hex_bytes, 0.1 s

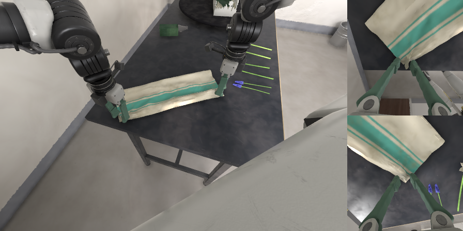R 199 474 441, 0 100 0, 45 0 89, 30. L -199 475 309, 0 100 0, 89 0 -45, 30. Camera 504, 0 84 54, 100 0 0

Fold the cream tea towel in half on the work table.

7EE7FB7588008008008227FF7FD75980080080081D
